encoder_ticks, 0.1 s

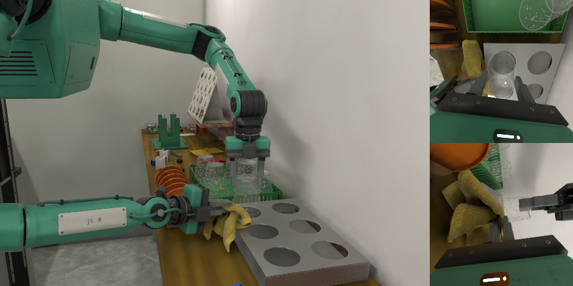R joints -18 4 -28 101 -23 -2 108, 465 -3 86, 87 45 -17, 15 8 99, 8. L joints 81 19 -113 95 78 -65 -12, 525 35 137, 0 0 -100, 100 -5 0, 59. Torso joints 817. Base. Camera 347 -817 452, 11 97 -23, 99 -11 0
1838,2097,1734,3192,1781,2024,3282,8,2964,2262,761,3127,2931,1309,1911,59,817,0,0,2048

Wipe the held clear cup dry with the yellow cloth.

1840,2097,1734,3192,1783,2021,3284,5,2982,2255,738,3125,2948,1329,1599,57,817,0,0,2048
